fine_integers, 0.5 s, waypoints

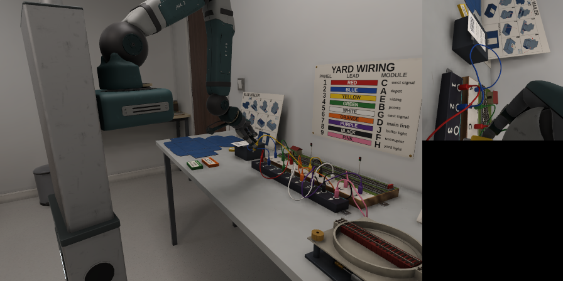R 517 8 154, 38 -38 -84, 82 56 12, 1, tips 14 35 125, 16 58 126, 7 44 68. Base. Camera -174 -684 417, 56 79 -24, 81 -59 -4
51693,796,15368,12538,22633,-2046,102,1425,3472,12453,1572,5786,12607,683,4363,6753,0,0,0

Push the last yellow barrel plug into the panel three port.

61560,1028,10220,9951,22869,-3545,0,1529,4275,12151,1674,4979,12303,683,4463,6554,-2,-2,-2
